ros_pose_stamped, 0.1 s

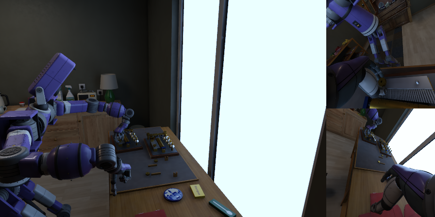R 471 -431 205, 0 0 -100, 54 84 0, 47, tips 15 4 124, 15 89 126, 7 43 74, -10 40 66. L 506 319 85, 4 0 -100, 82 57 3, 27, tips 15 -26 124, 23 -68 125, 7 -68 125, -10 -43 55. Base. Camera 456 -1191 748, 25 93 -27, 97 -26 0
right_pose: {position: {x: 0.4710, y: -0.4308, z: 0.2048}, orientation: {x: 0.282, y: 0.959, z: -0.001, w: 0.002}}
right_gripper: {position: 0.0473}
right_thumb: {thumb_x: 0.0150, thumb_y: 0.0040, thumb_z: 0.1243}
right_index: {index_x: 0.0151, index_y: 0.0893, index_z: 0.1256}
right_middle: {middle_x: 0.0065, middle_y: 0.0433, middle_z: 0.0741}
right_ring: {ring_x: -0.0099, ring_y: 0.0402, ring_z: 0.0657}
left_pose: {position: {x: 0.5057, y: 0.3191, z: 0.0848}, orientation: {x: 0.465, y: 0.885, z: 0.010, w: 0.016}}
left_gripper: {position: 0.0272}
left_thumb: {thumb_x: 0.0147, thumb_y: -0.0256, thumb_z: 0.1241}
left_index: {index_x: 0.0234, index_y: -0.0677, index_z: 0.1249}
left_middle: {middle_x: 0.0067, middle_y: -0.0678, middle_z: 0.1248}
left_ring: {ring_x: -0.0101, ring_y: -0.0434, ring_z: 0.0553}
base: {forward: 0.0000, left: 0.0000, turn_left: 0.000}

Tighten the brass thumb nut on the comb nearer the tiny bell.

right_pose: {position: {x: 0.4708, y: -0.4305, z: 0.2054}, orientation: {x: 0.282, y: 0.959, z: -0.001, w: 0.002}}
right_gripper: {position: 0.0472}
right_thumb: {thumb_x: 0.0149, thumb_y: 0.0046, thumb_z: 0.1242}
right_index: {index_x: 0.0152, index_y: 0.0895, index_z: 0.1256}
right_middle: {middle_x: 0.0066, middle_y: 0.0433, middle_z: 0.0742}
right_ring: {ring_x: -0.0099, ring_y: 0.0402, ring_z: 0.0658}
left_pose: {position: {x: 0.5044, y: 0.3198, z: 0.0848}, orientation: {x: 0.258, y: 0.966, z: 0.004, w: 0.015}}
left_gripper: {position: 0.0289}
left_thumb: {thumb_x: 0.0149, thumb_y: -0.0247, thumb_z: 0.1244}
left_index: {index_x: 0.0234, index_y: -0.0687, index_z: 0.1248}
left_middle: {middle_x: 0.0067, middle_y: -0.0688, middle_z: 0.1248}
left_ring: {ring_x: -0.0101, ring_y: -0.0424, ring_z: 0.0603}
base: {forward: 0.0001, left: 0.0003, turn_left: 0.000}
